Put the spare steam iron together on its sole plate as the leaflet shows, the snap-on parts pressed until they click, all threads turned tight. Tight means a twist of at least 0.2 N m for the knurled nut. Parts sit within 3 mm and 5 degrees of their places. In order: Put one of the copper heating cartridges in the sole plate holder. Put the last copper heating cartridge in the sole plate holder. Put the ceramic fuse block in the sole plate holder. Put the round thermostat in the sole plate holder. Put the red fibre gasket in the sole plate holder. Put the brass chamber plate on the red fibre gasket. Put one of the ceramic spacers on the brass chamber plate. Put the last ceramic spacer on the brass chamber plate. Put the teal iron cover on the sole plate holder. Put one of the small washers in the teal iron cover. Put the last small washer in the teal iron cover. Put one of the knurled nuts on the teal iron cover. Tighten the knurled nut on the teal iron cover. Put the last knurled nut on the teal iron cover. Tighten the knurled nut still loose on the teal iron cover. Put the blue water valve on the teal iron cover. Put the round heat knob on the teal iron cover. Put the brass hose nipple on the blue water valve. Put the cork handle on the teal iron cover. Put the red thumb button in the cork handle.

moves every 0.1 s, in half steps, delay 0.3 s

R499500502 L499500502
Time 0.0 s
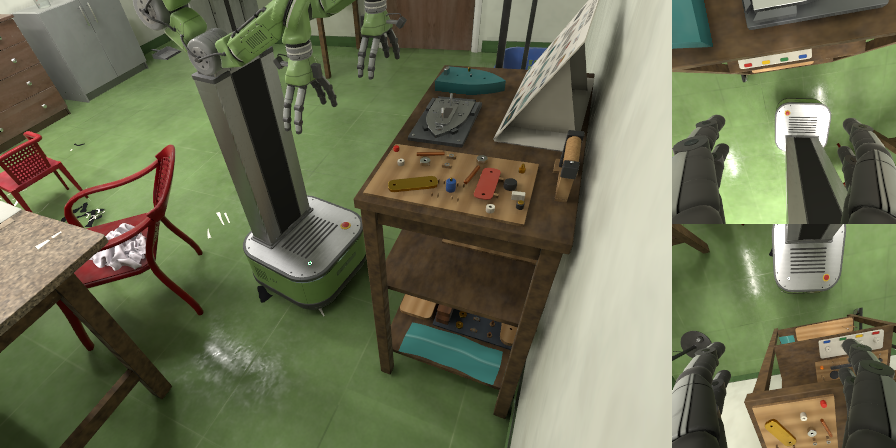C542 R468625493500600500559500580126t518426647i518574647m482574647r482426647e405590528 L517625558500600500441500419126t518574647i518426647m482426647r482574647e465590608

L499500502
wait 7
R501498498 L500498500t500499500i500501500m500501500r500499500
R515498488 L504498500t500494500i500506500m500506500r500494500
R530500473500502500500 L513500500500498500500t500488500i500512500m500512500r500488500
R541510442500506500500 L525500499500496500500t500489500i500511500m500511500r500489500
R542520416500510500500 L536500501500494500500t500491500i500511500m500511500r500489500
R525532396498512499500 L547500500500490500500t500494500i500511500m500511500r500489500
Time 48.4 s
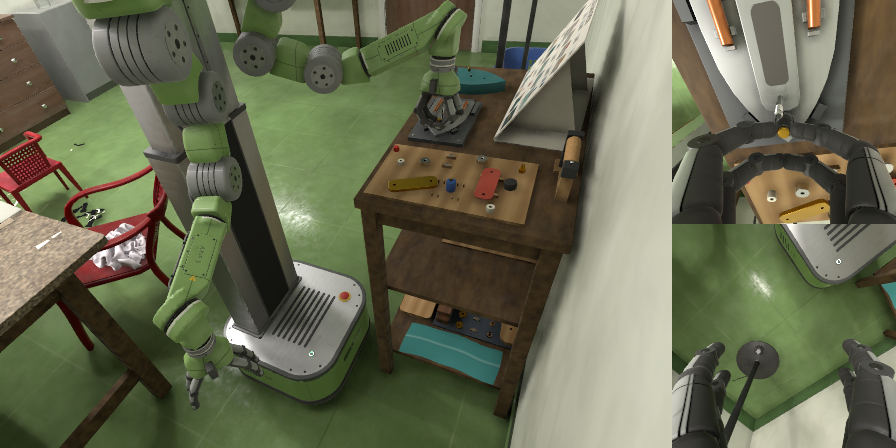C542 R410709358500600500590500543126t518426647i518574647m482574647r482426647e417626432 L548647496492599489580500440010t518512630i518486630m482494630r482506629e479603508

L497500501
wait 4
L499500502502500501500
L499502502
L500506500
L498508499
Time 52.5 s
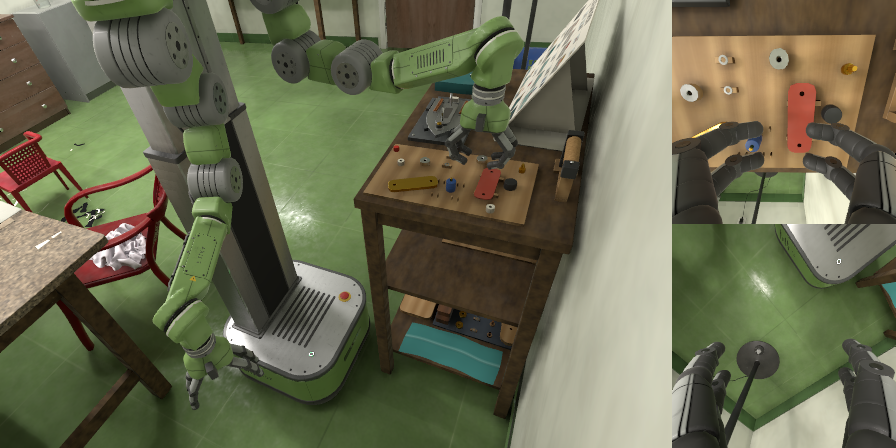C542 R410709358500600500590500543126t518426647i518574647m482574647r482426647e417627432 L562640437498600500588501453041t519529630i518472631m482472630r482529631e500595482

hold
hold
hold
hold
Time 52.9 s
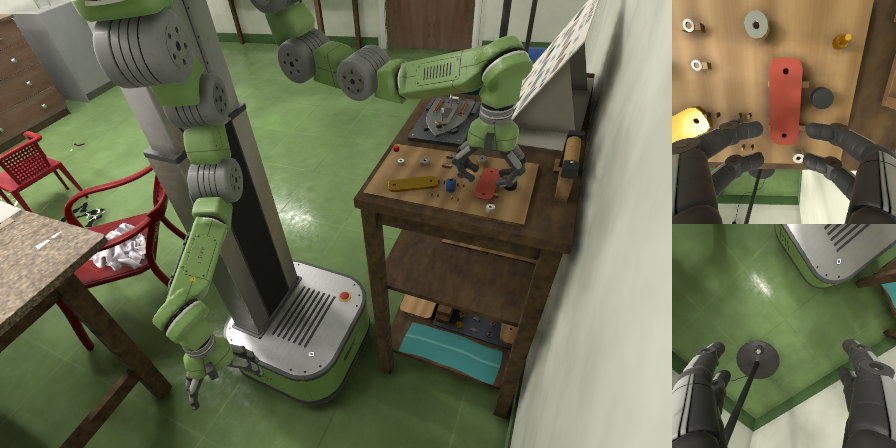C542 R410709358500600500590500543126t518426647i518574647m482574647r482426647e417627432 L563644430499600500589501454041t519529630i518472631m482472630r482529631e503596476

hold
L499504502t500501500i500498500m500498500r500501500
L498510504
L498520504i500499500m500499500
L499528502r500501500
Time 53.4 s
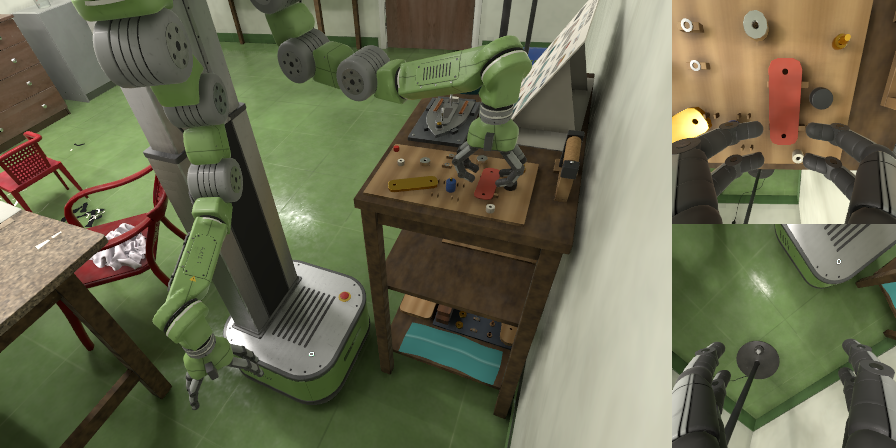C542 R410709358500600500590500543126t518426647i518574647m482574647r482426647e417627432 L563644430500600500589500454041t519529630i518471631m482471630r482529631e503596476

L499532502
L499528502
L499522502
L497516501
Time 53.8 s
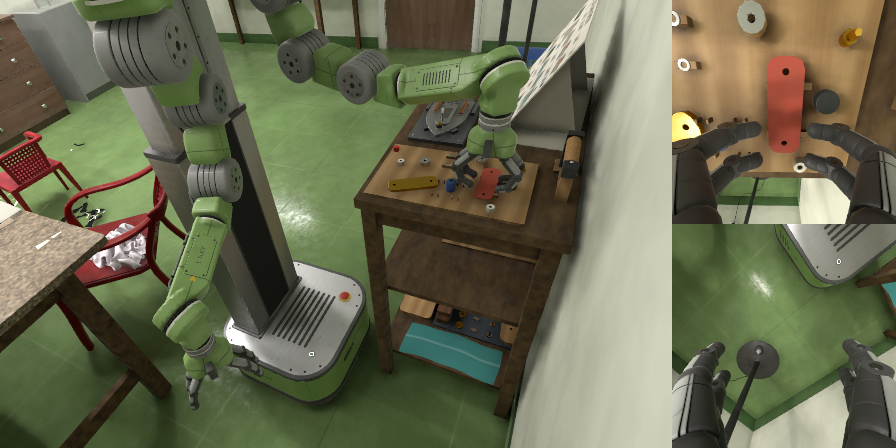C542 R410709358500600500590500543126t518426647i518574647m482574647r482426647e417627432 L563649430500600500589500454044t519530630i518470631m482470630r482530631e503598476

hold
hold
hold
Lt500494500i500505500m500505500r500495500
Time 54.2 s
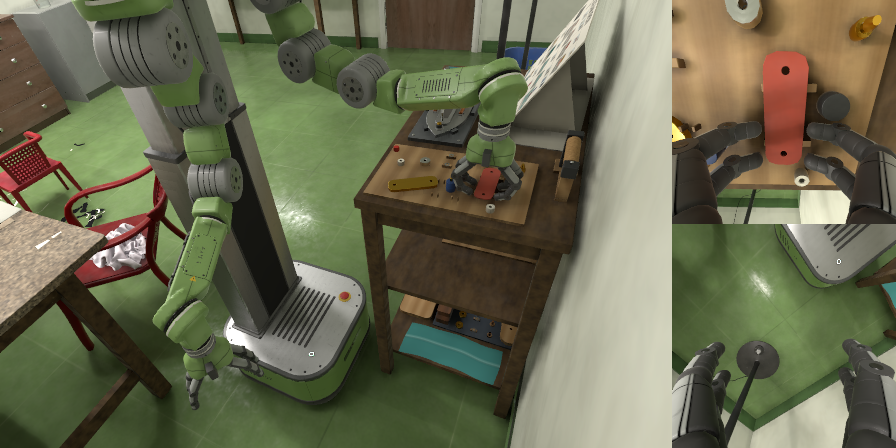C542 R410709358500600500590500543126t518426647i518574647m482574647r482426647e417627432 L563654430500600500589500454044t519530630i518470631m482470630r482530631e503601477

L499500502m500510500
Li500505500m500505500r500495500
Lt500503500i500501500m500499500r500495500
Lm500501500r500499500
Lt500500499i500504498m500505498r500497498
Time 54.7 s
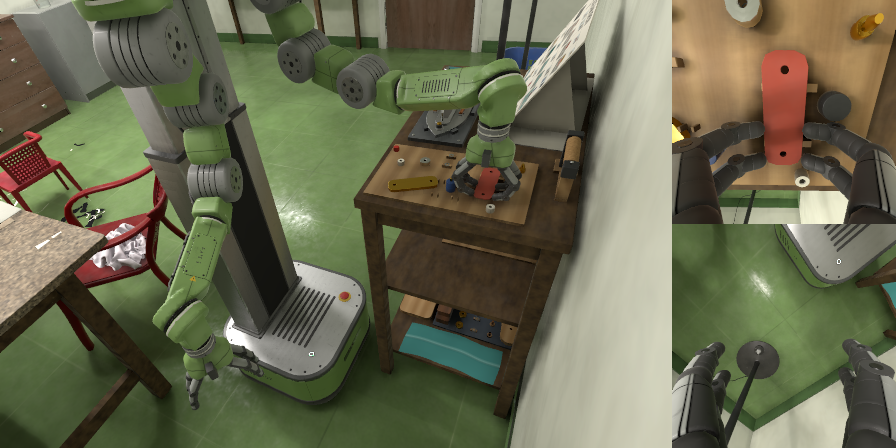C542 R410709358500600500590500543126t518426647i518574647m482574647r482426647e417627432 L563654430500600500589500454036t519525630i518473631m482475631r482526631e502601477

Lt500497499i500506498m500507498r500495498
Lr500495498
Lr500496499
hold
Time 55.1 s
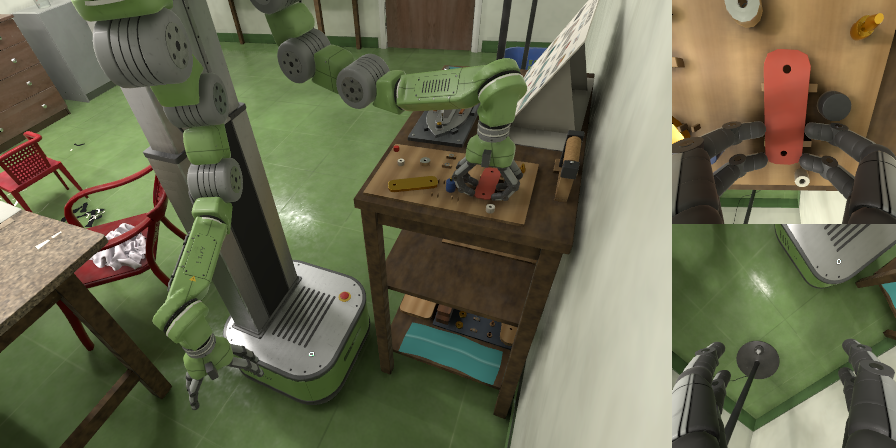C542 R410709358500600500590500543126t518426647i518574647m482574647r482426647e417627432 L563654430500600500589500454036t518527630i518475630m482476630r482525630e503601477

Lr500495498
L499500502500498500500
hold
L499500502500500500500
hold
L498492504
L498476508
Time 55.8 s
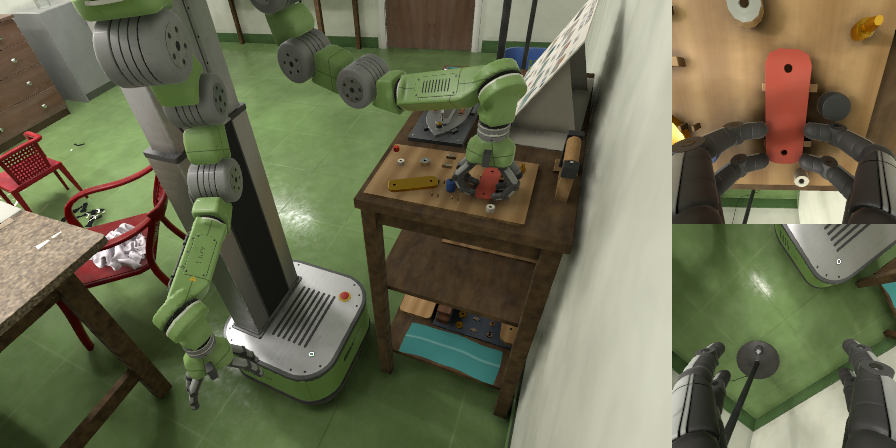C542 R410709358500600500590500543126t518426647i518574647m482574647r482426647e417627432 L563654430500600500589500455035t518526630i518476630m482477630r482524630e503601477

L498462526m500505498
L494454555
L491456583
L489462600
L489468604
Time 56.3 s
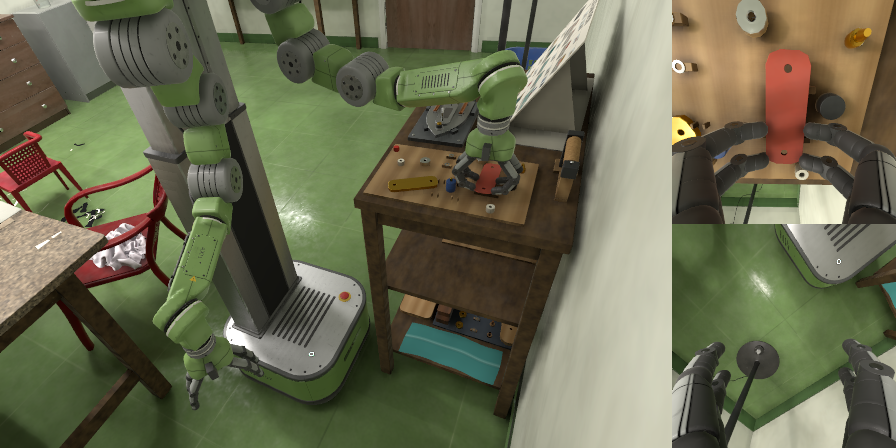C542 R410709358500600500590500544126t518426647i518574647m482574647r482426647e417627432 L563649434500600500589500455034t518526630i518476630m482477630r482524630e501600480

L489474607502498501500
L490478605
L489480607
L489482609
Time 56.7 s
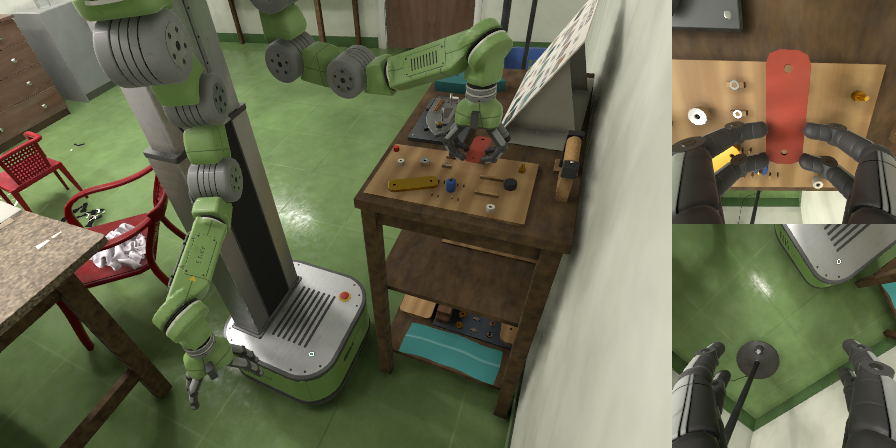C542 R410709358500600500590500543126t518426647i518574647m482574647r482426647e417627432 L561642451501600499589499455034t518526630i518476630m482477630r482524630e496599489

L489484609r500496499e475494539
Re499494497 L489486609e480504535
L489490609e483508532
L489498607502498501500
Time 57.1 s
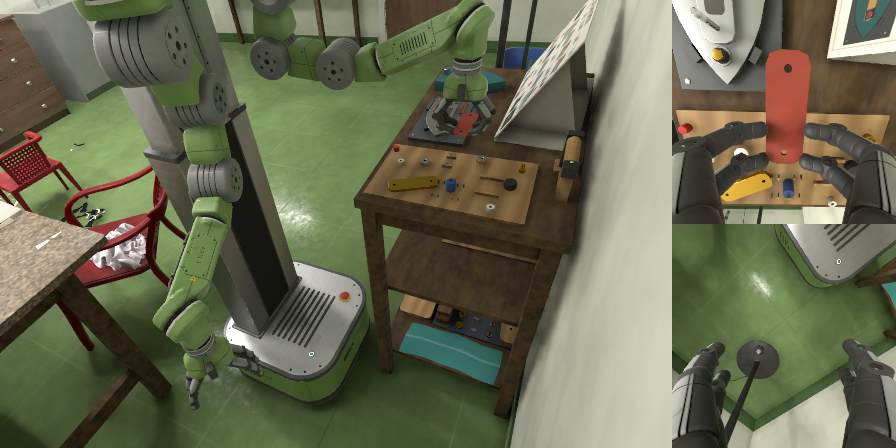C542 R410709358500600500590500543126t518426647i518574647m482574647r482426647e417627432 L559637474501600499590499456034t518526630i518476630m482477630r482524630e489597499

L490504603
L490512585e488508519
Re500498500 L494520555e496522512
L497518528
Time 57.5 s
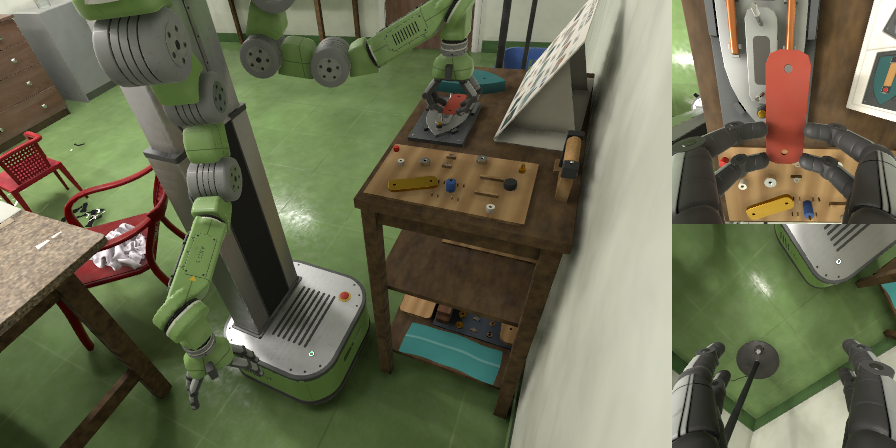C542 R410709358500600500590500543126t518426647i518574647m482574647r482426647e417626432 L557636496501600499590499456034t518526630i518476630m482477630r482524630e484599506

L499508511
hold
hold
L497498501
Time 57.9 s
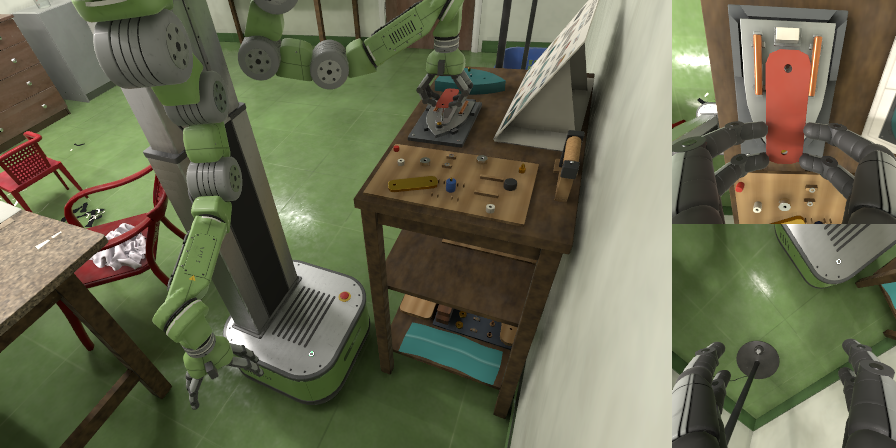C542 R410709358500600500590500543126t518426647i518574647m482574647r482426647e417626432 L555639509500600499590499456034t518526630i518476630m482477630r482525630e483602509

L497500501502500501500
L497502501504500500500
L498504499
L498508499
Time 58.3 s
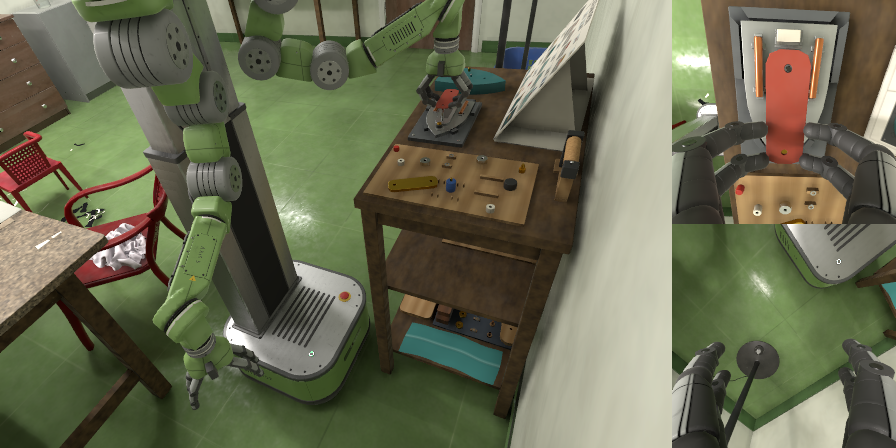C542 R410709358500600500590500543126t518426647i518574647m482574647r482426647e417626432 L555639509500600500590500456034t518526630i518476630m482477630r482525630e482602509

L500510500
L499510502
L497508501
L497510501
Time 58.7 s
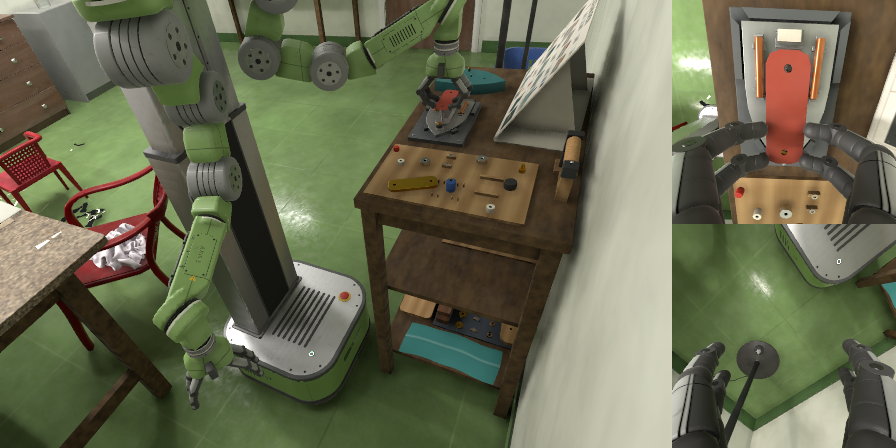C542 R410709358500600500590500543126t518426647i518574647m482574647r482426647e417626432 L555641509500600502590501456034t518526630i518476630m482477630r482525630e482603508

L497510501
L499510502e497502501
L499510502e497500501
L498510499e496502500
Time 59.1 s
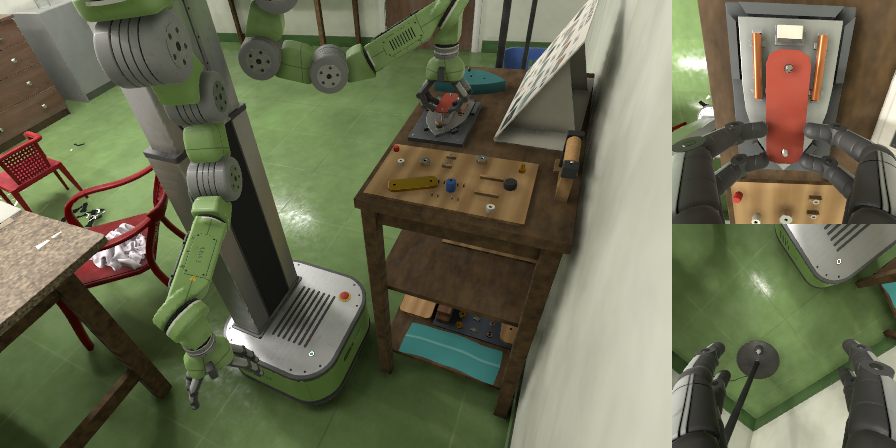C542 R410709358500600500590500543126t518426647i518574647m482574647r482426647e417626432 L555643509500600502590501456034t518526630i518477630m482477630r482525630e482604508

L498510499
L497508501
L497508501
L497510501
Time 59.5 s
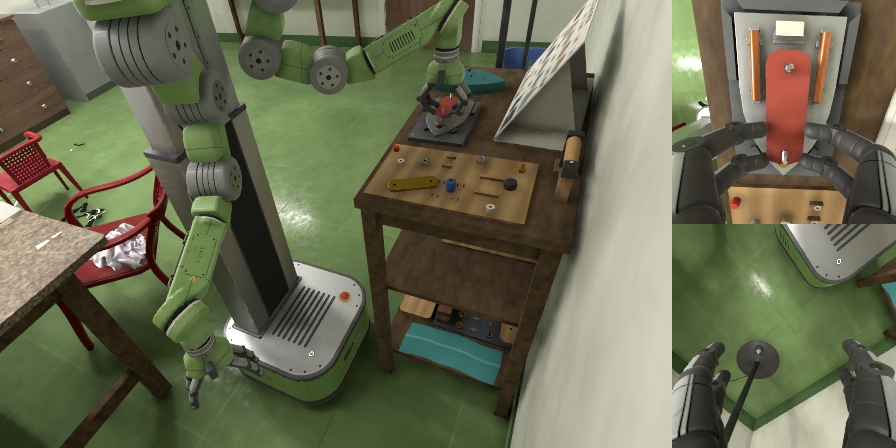C542 R410709358500600500590500543126t518426647i518574647m482574647r482426647e417626432 L555645509500600502590501456034t518526630i518476630m482477630r482525630e482605508

L499510502
L499510502
L497508501
L498508499i500502499r500495498
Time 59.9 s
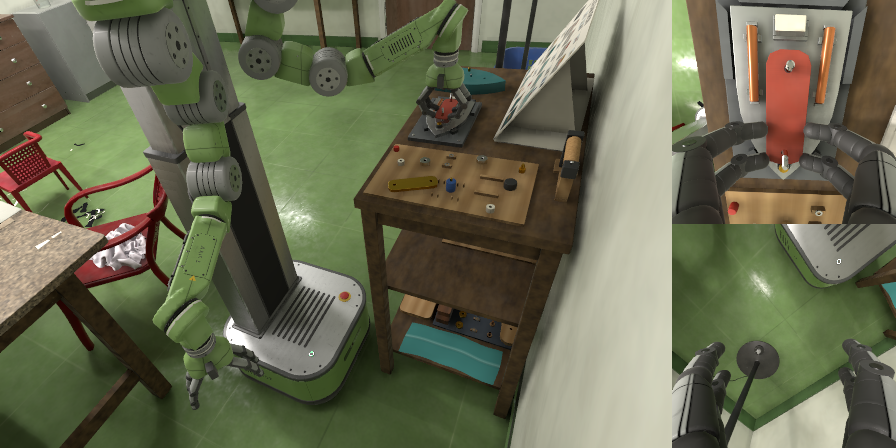C542 R410709358500600500590500543126t518426647i518574647m482574647r482426647e417626432 L555648509500600502590501456034t518526630i518477630m482477630r482525630e481606508

L498508499
hold
Lt500498499
hold
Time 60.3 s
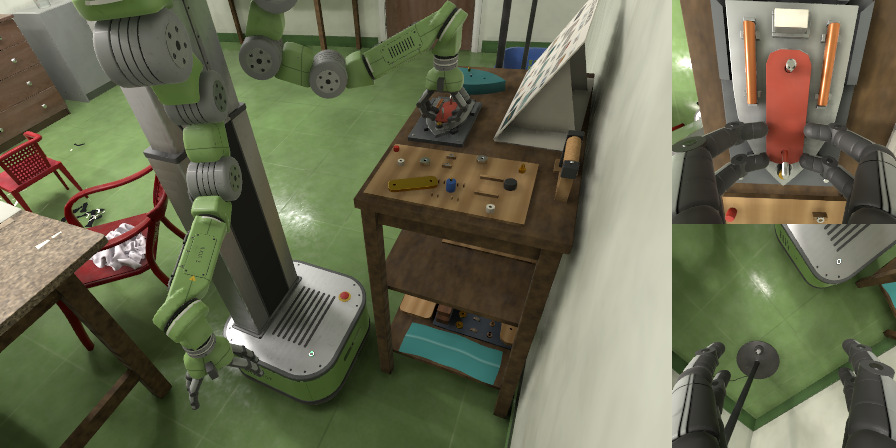C542 R410709358500600500590500543126t518426647i518574647m482574647r482426647e417626432 L555650509500600502590501456034t518526630i518477630m482477630r482525630e481608508

hold
Lt500499500i500501500m500502500r500498500
L497498501t500500501i500501500m500501500r500500501
Lt500501500i500499500m500499500r500501500
L499498502t500502500i500498500m500498500r500502500
Li500497500
hold
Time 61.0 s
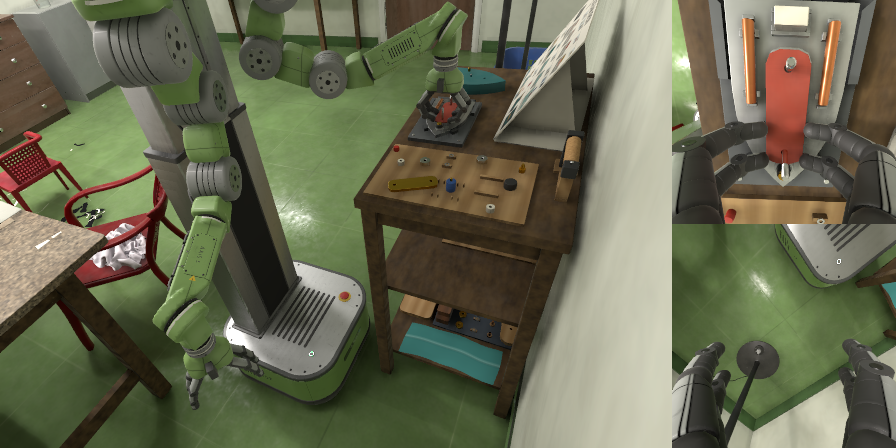C542 R410709358500600500590500543126t518426647i518574647m482574647r482426647e417626432 L555650509500600502590501456034t518527630i518476630m482477631r482525631e481608508

Lr500501500
Lm500498500
L498494499t500501500i500498500m500496500r500502500
L498480499500502500500t500502500i500497500m500496500r500503500
L501462494500506500500m500497500
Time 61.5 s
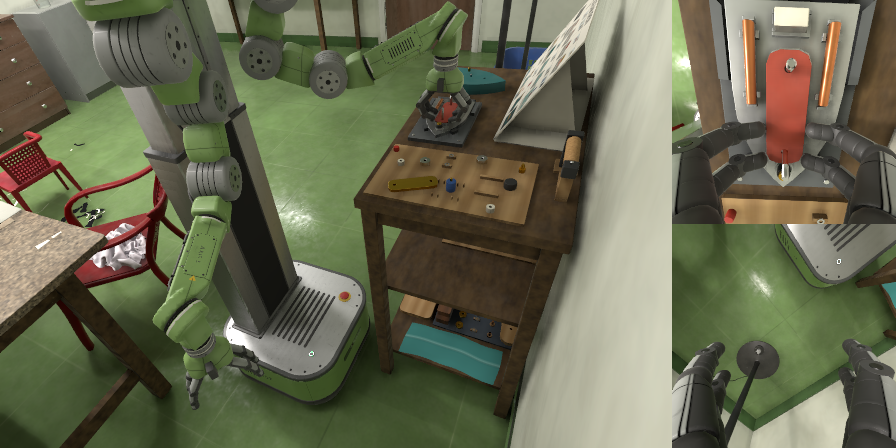C542 R410709358500600500590500543126t518426647i518574647m482574647r482426647e417626432 L555650509500600502590501456039t518528630i518474630m482475631r482526630e481608508

L505440473500520500500
L507430447500536500500
L501444415498548499500e514466478
L491468392497552501500e509484473
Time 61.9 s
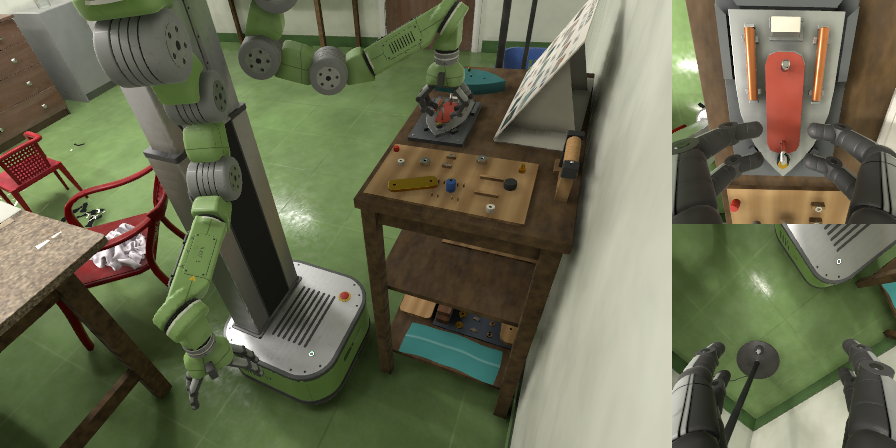C542 R410709358500600500590500543126t518426647i518574647m482574647r482426647e417626432 L556644508500600502588501453043t518530630i518471630m482471631r482529630e482605508

L476490382499552502500e497498471
L461506383499552502500e489508474
L447518389497550501500e477516479
Re500502500 L437520395497550501500e473520482
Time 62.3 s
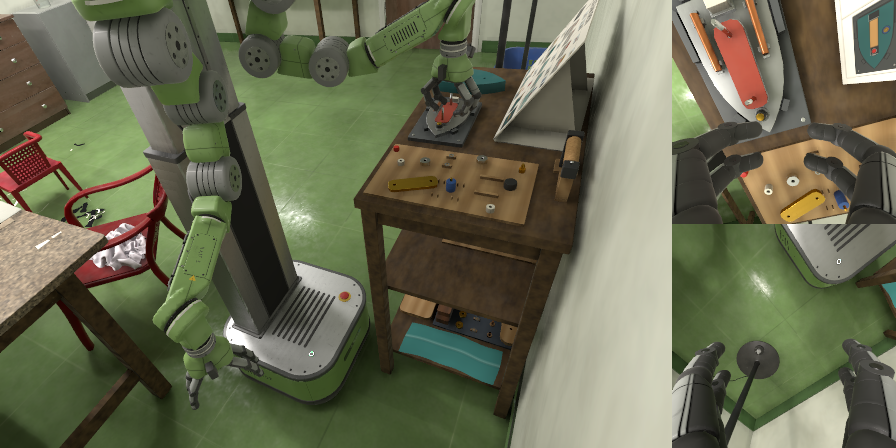C542 R410709358500600500590500543126t518426647i518574647m482574647r482426647e417626432 L555635489501600502567501426044t518530630i518471630m482470631r482529630e484598504

L430522401497550501500
L426526408497548501500
L423530417497546501500
L425530427497542501500
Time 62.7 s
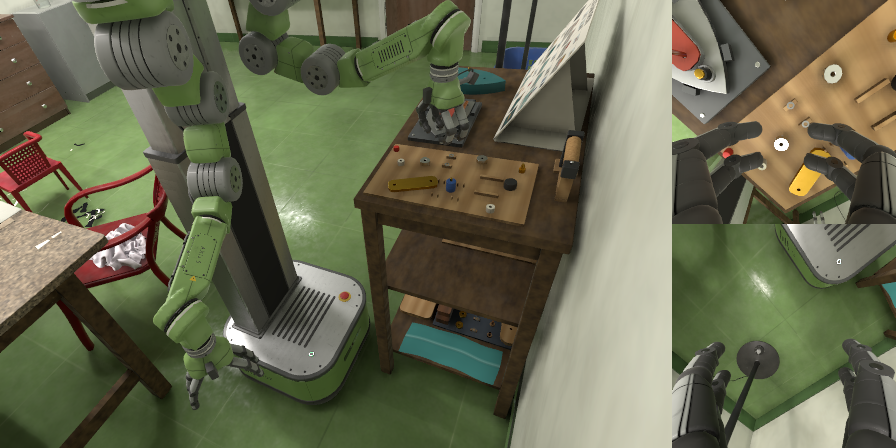C542 R410709358500600500590500543126t518426647i518574647m482574647r482426647e417626432 L544638465501600502535501406044t518530630i518471630m482470631r482529630e480600499

L441526449496530503500
L461522471499516502500
L480512487
hold
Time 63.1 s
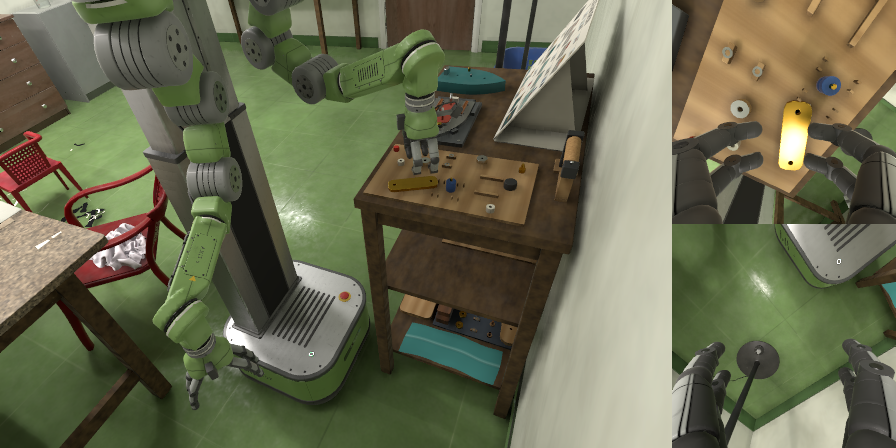C542 R410709358500600500590500543126t518426647i518574647m482574647r482426647e417626432 L529644448501600501503501400044t519530630i518471630m482470631r482529630e475605497

L499500502497500501500
hold
hold
L499504502
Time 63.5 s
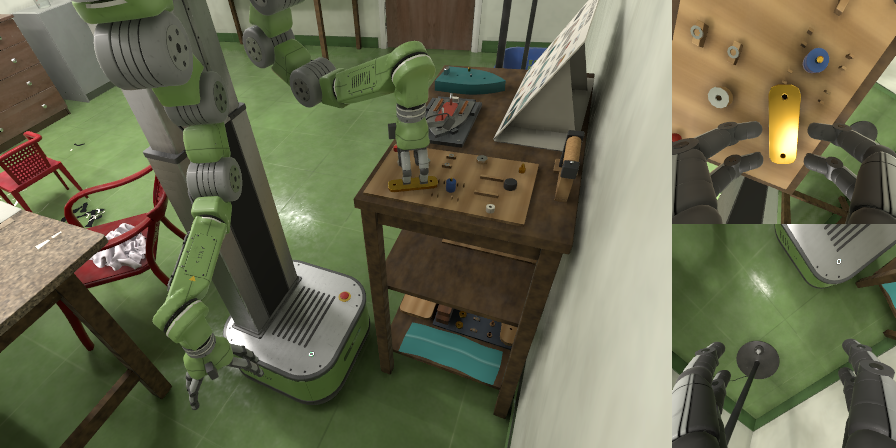C542 R410709358500600500590500543126t518426647i518574647m482574647r482426647e417626432 L525646445500600501499501400044t518530630i518471630m482470631r482529630e473607496

L499510502
L499518502
L499524502
L501528503
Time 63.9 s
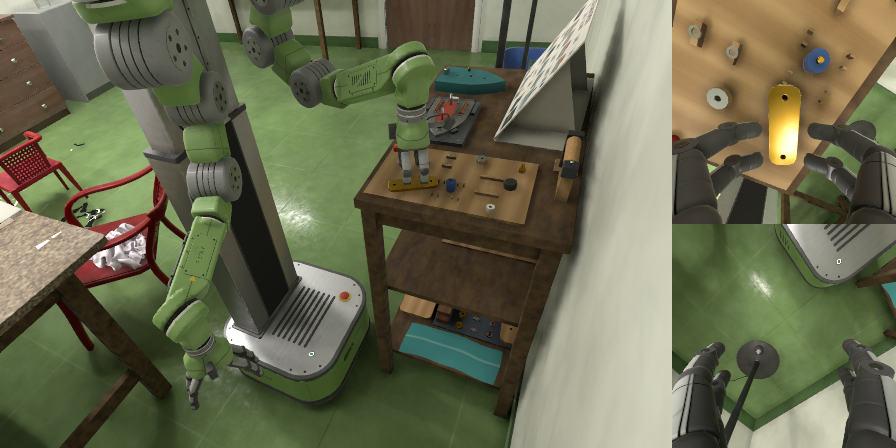C542 R410709358500600500590500543126t518426647i518574647m482574647r482426647e417626432 L526647445500600500499500400044t518530630i518471630m482470631r482529630e473607497

L500528500
L500522500
L499514502
hold
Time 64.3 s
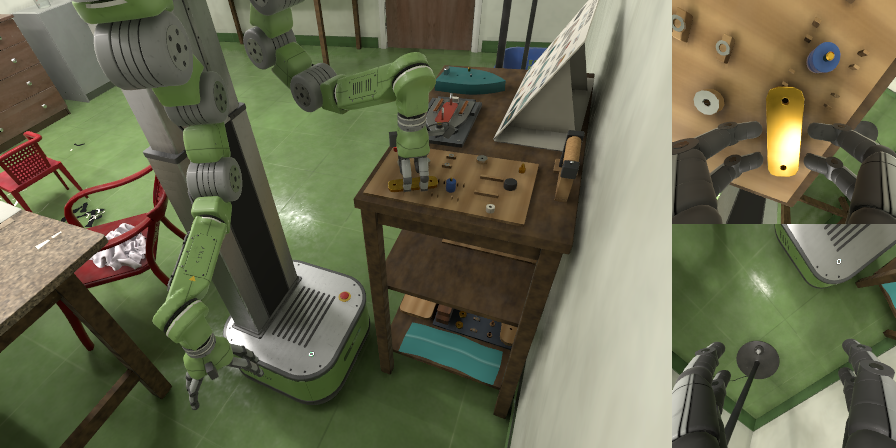C542 R410709358500600500590500543126t518426647i518574647m482574647r482426647e417626432 L526653445500600500499500400044t518530630i518471630m482470631r482529630e472610497

hold
L499500502
hold
hold
hold
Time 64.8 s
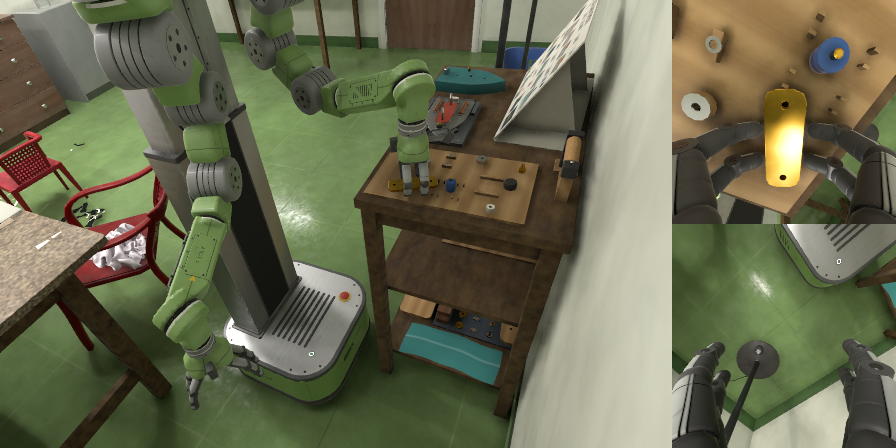C542 R410709358500600500590500543126t518426647i518574647m482574647r482426647e417626432 L526655445500600500499500400044t518530630i518471630m482470631r482529630e472612497

Lt500493500i500504500m500505500r500495500
hold
Li500504500m500505500r500495500
Lt500501500i500501500m500501499r500499500
Lt500495497i500510496m500511495r500490496
Lt500488495i500520491m500520490r500481491
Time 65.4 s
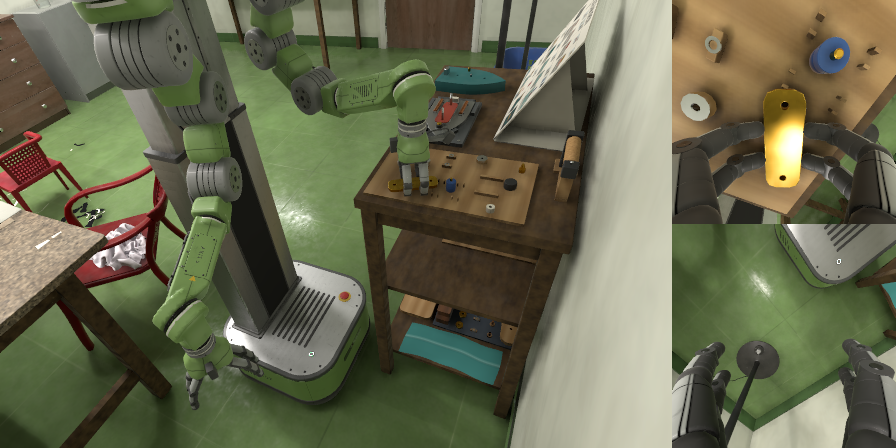C542 R410709358500600500590500543126t518426647i518574647m482574647r482426647e417626432 L526655445500600500499500400037t519526631i518473630m482473631r482526631e472612497

Lt500484492i500525487m500526486r500475486
Li500523488m500524488
Lr500476487
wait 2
R499494502e500492500 L499494502e500488500
R499482502e500480500 L499482502e500474500
R498466499e500466500 L497464501e500462500
R498458499e500460500 L497456501e500458500
R499462502e500460500 L499456502e501460498
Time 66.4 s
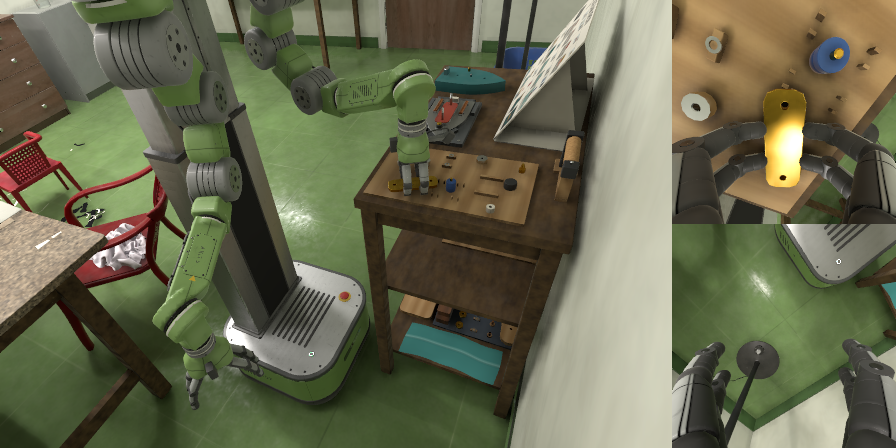C542 R410708358500600500590500543126t518426647i518574647m482574647r482426647e417626432 L526655445500600500499500400034t519525630i518475629m482475630r482525630e472611497

R499476502e500472500 L499470502e501472498
R499490502
hold
hold
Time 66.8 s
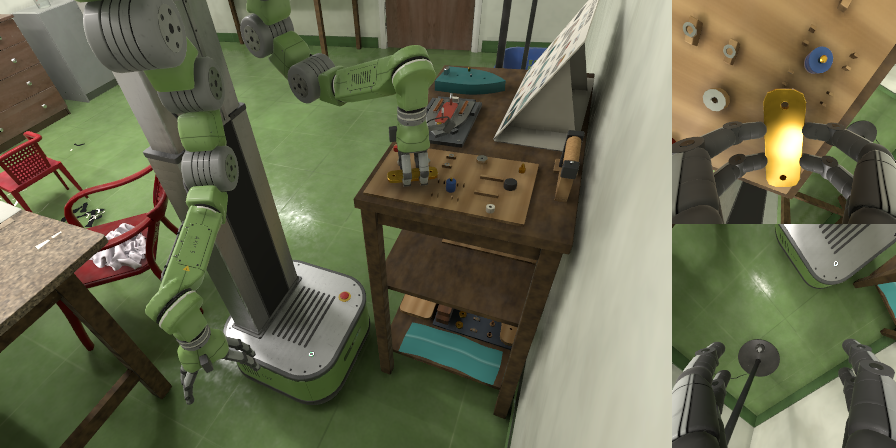C542 R410701358500600500590500543126t518426647i518574647m482574647r482426647e417618432 L526647445500600500499500400034t519525630i518475629m482475630r482525630e472603498

hold
hold
L510494512500498500500
L524492524500492500500
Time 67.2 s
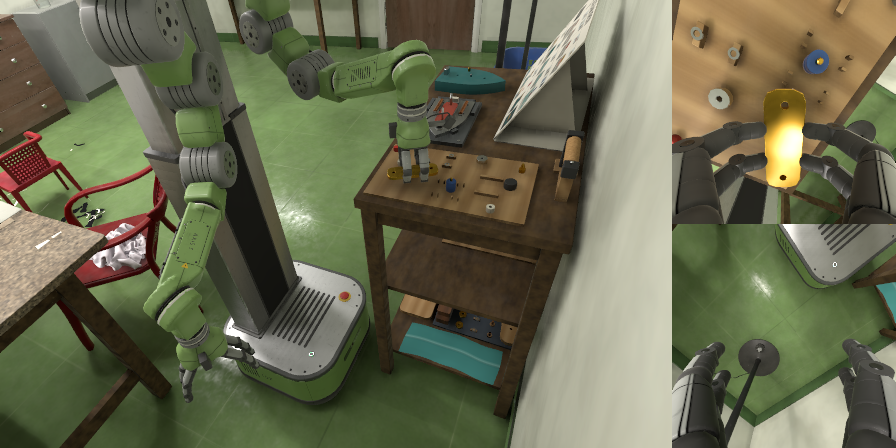C542 R410700358500600500590500543126t518426647i518574647m482574647r482426647e417616432 L526646445500600500499500400034t519525630i518475629m482475630r482525630e472602498

L541490539500482500500
L550486551500472500500
L556484561500466500500
L557482568500464500500
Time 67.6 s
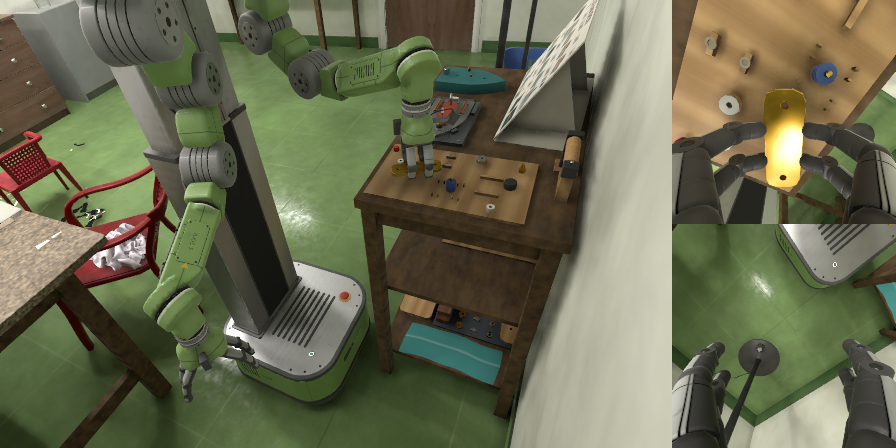C542 R410700358500600500590500543126t518426647i518574647m482574647r482426647e417616432 L529645448500600500503500400034t519525630i518475629m482475630r482525630e473602498

L557482572501464498500
L553482575501464498500
L550480578501464498500
L548480581502464501500
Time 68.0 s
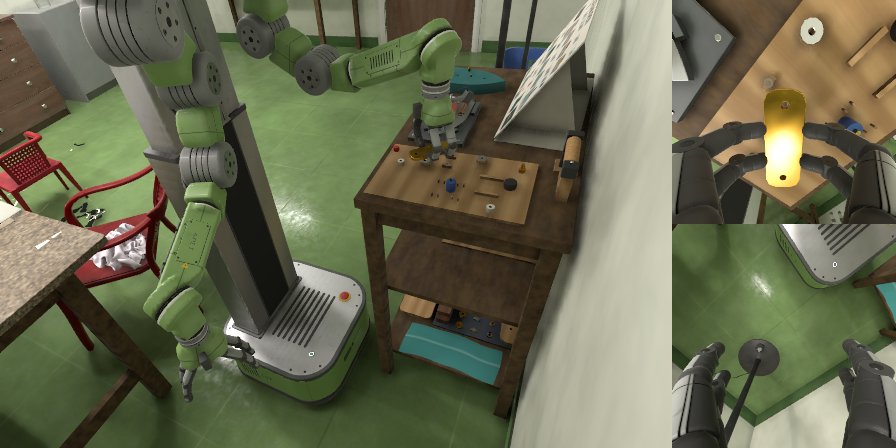C542 R410700358500600500590500543126t518426647i518574647m482574647r482426647e417616432 L541643462499600499528500404034t519525630i518475629m482475630r482525630e477600499

L543482583502464501500
L539482586501464498500
L532482586501464498500
Re500502500 L526482588503464499500e515482519
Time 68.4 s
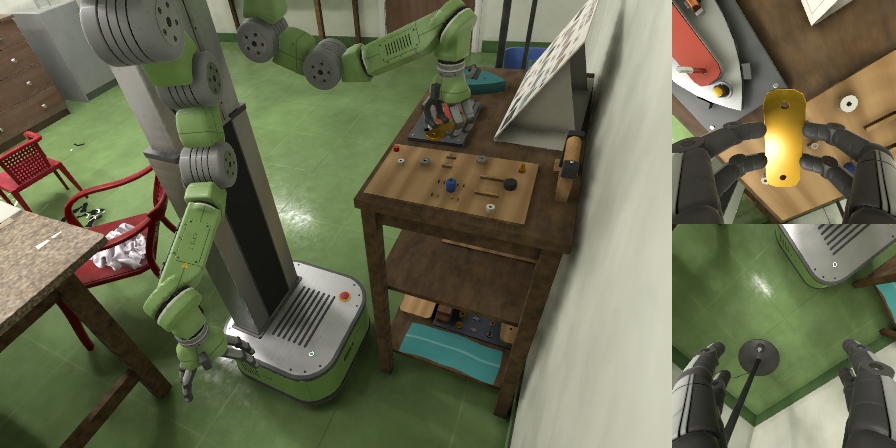C542 R410700358500600500590500543126t518426647i518574647m482574647r482426647e417616432 L552639478499600500552500415034t519525630i518475629m482475630r482525630e482598501

L520486587503464499500e512484520
L512488585501464498500e510492521
L505494581501464498500e503500520
L498500573503468499500
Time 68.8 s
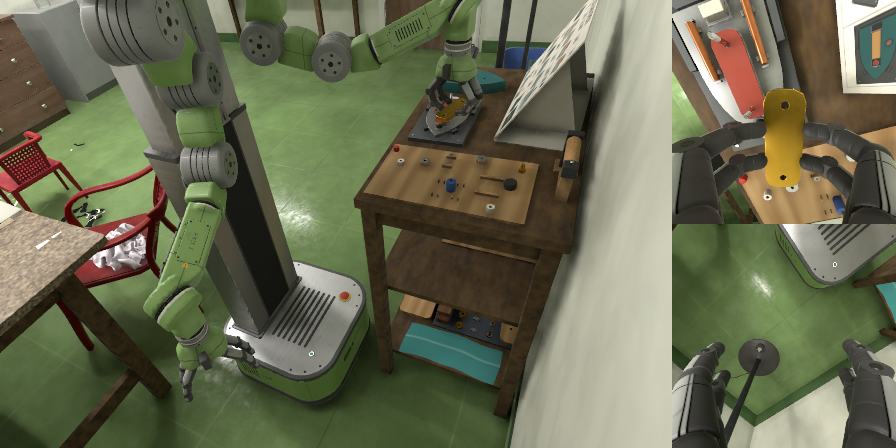C542 R410699358500600500590500543126t518426647i518574647m482574647r482426647e417617432 L559636497499600500573500432034t519525630i518475629m482475630r482525630e486596505

L493510553502478501500
L491518534500488500500
L494512515
hold
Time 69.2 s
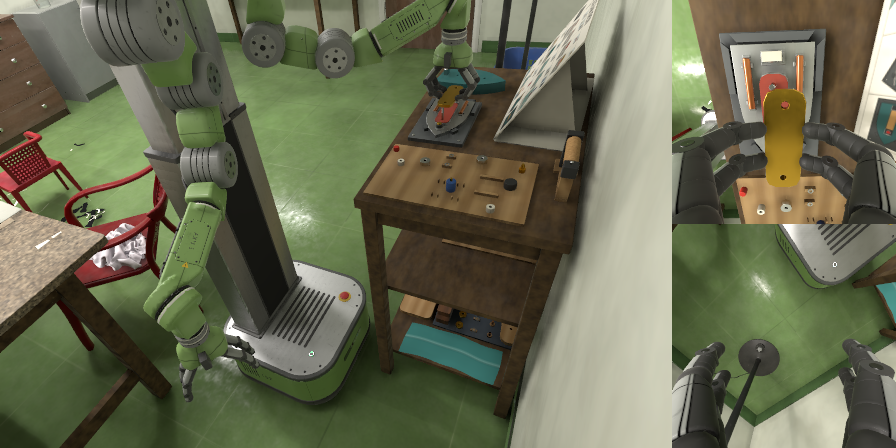C542 R410700358500600500590500543126t518426647i518574647m482574647r482426647e417617432 L560636513500600500588500452034t519525630i518475629m482475630r482525630e487595509

hold
L497498501
L497498501
L497498501
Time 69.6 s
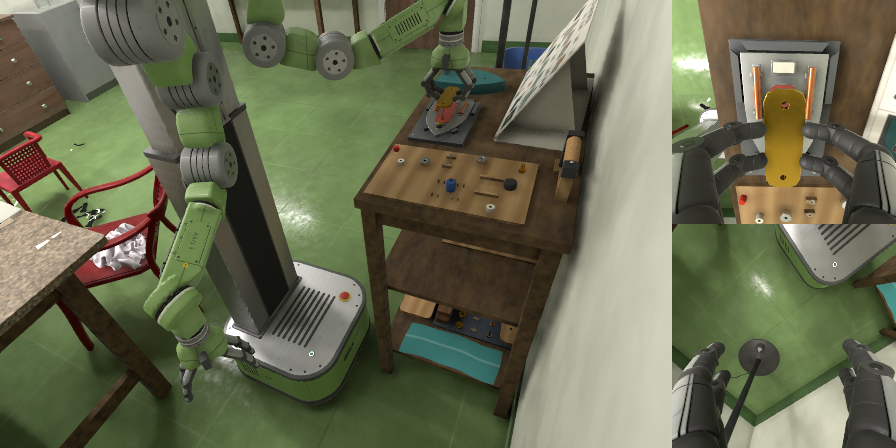C542 R410700358500600500590500543126t518426647i518574647m482574647r482426647e417617432 L560639516500600500589500455034t519525630i518475629m482475630r482525630e486597511

L496500500
L496504500
L497506501
L497506501
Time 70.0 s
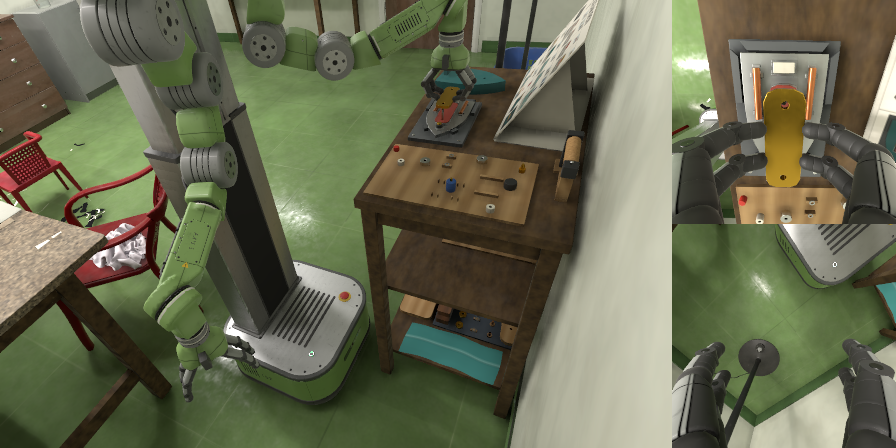C542 R410700358500600500590500543126t518426647i518574647m482574647r482426647e417617432 L560639516500600500589500454034t519525630i518475629m482475630r482525630e486597511

L497506501500498500500
L497508501t500484491m500523489
L498506499
L498506499
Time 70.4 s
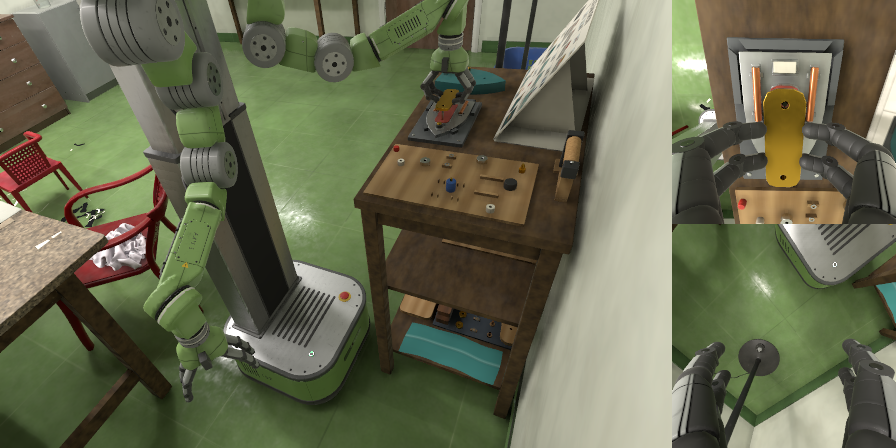C542 R410700358500600500590500543126t518426647i518574647m482574647r482426647e417617432 L559641516500600500589500455034t519525630i518475629m482475630r482525630e485598511

L497506501
L497508501
L497508501
L497508501
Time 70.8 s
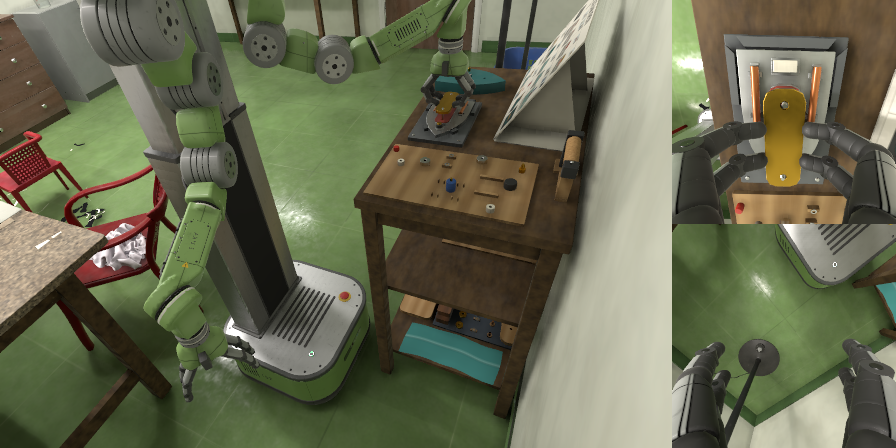C542 R410700358500600500590500543126t518426647i518574647m482574647r482426647e417617432 L559643516499600500589500455034t519525630i518475629m482475630r482525630e485599510

L497508501
L497506501
L497506501
L497508501
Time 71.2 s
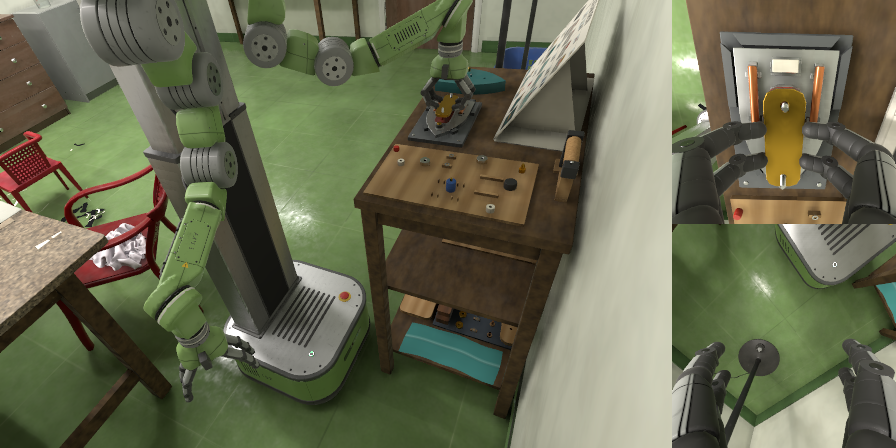C542 R410700358500600500590500543126t518426647i518574647m482574647r482426647e417617432 L559645516500600500589500455034t519525630i518475629m482475630r482525630e485601510

L497508501
L498506499
L497506501
hold
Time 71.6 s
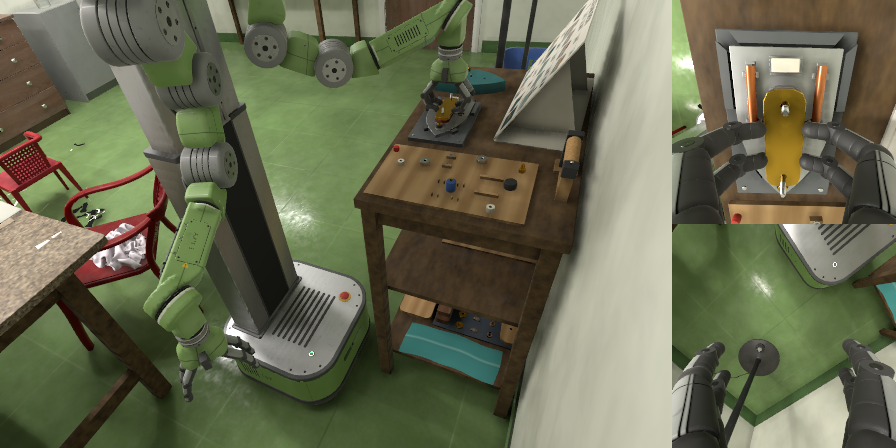C542 R410700358500600500590500543126t518426647i518574647m482574647r482426647e417617432 L559648516499600500589500455034t519525630i518475629m482475630r482525630e485602510

hold
hold
L497500501t500492496i500513495m500513495r500487495
Lt500501500i500501500m500501500r500499500
L497498501i500499500m500499500r500501500
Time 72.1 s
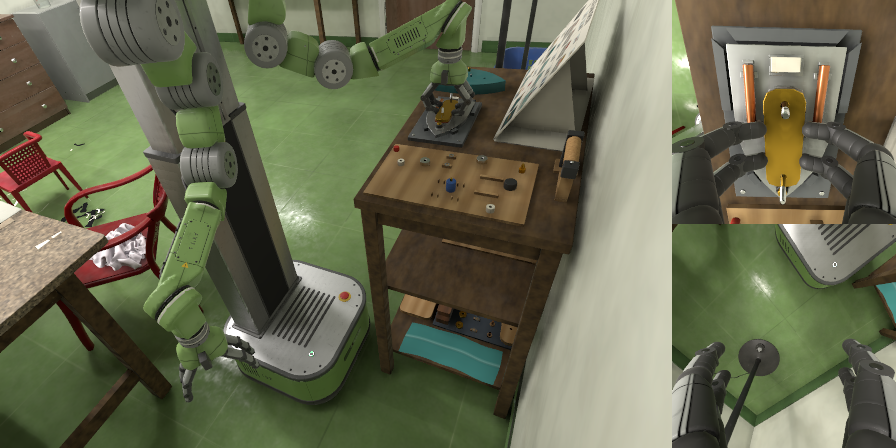C542 R410700358500600500590500543126t518426647i518574647m482574647r482426647e417617432 L559649516500600500589500455034t519525630i518475630m482475630r482525630e484603510

L498498499t500502500i500498500m500498500r500501500
L498494499r500501500
L498488499
L497490501m500499500
L497494501
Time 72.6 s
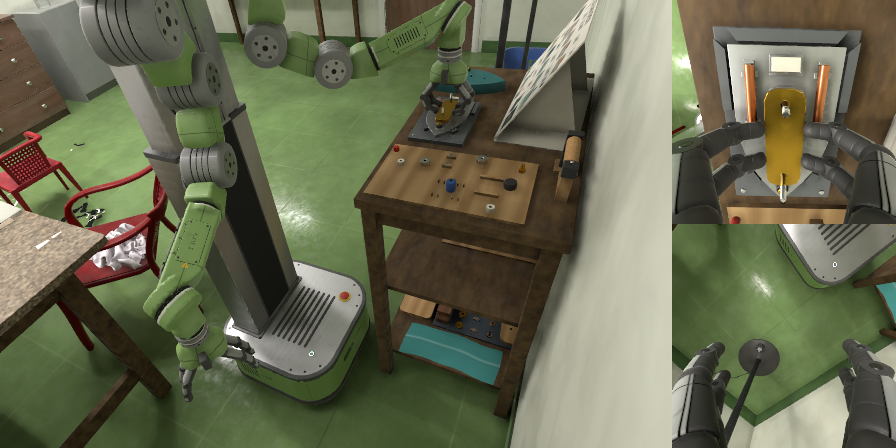C542 R410700358500600500590500543126t518426647i518574647m482574647r482426647e417617432 L559648516500600500589500455037t519527630i518474630m482474630r482526630e484602510

Lt499500500i500500501r500501500
hold
L498496499t499497500i500502500m500503500r500498500
L495484493500502500500t500495500i500505500m500505500r500495500
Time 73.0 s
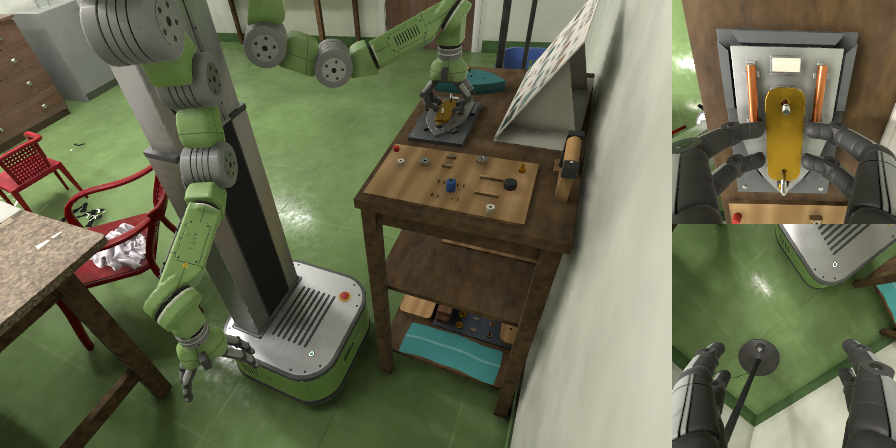C542 R410700358500600500590500543126t518426647i518574647m482574647r482426647e417617432 L559647516500600500589500455038t519527630i518473630m482473630r482527630e485602510

L489470483
L475464458500506500500t500497500i500505500m500505500r500496500
L464464430500508500500i500504500m500504500r500496500
L458472411500510500500t500498500
